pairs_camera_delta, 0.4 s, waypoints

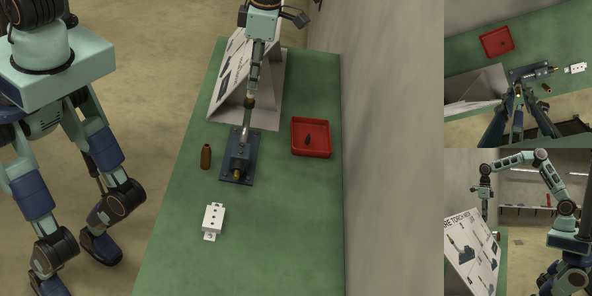R 73 -158 1115, -8 73 68, -16 66 -73, 21. Base. Camera 828, 8 -73 -68

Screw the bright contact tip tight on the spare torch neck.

rotation rx=+0.0 ry=+0.4 rz=+0.3 grip=-21 | base forward=+0 left=+0 turn_left=+0.0
